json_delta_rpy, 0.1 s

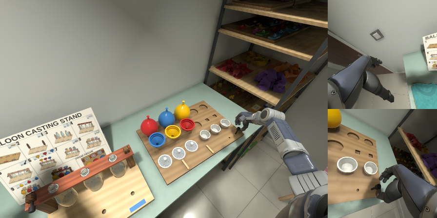R 576 -520 886, 0 0 -100, 99 -11 0, 32, tips 15 23 124, 24 70 125, 6 71 126, -10 40 66, -21 39 60. L 161 683 1245, 0 0 -100, -60 -80 0, 96, tips 15 12 123, 21 -106 124, 4 -106 125, -13 -107 122, -28 -104 102. Base. Camera 114 -10 1547, 71 -9 -70, -13 -99 0

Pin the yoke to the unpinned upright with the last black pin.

{"right": {"position": {"x": 0.3, "y": 0.0, "z": -3.4}}}
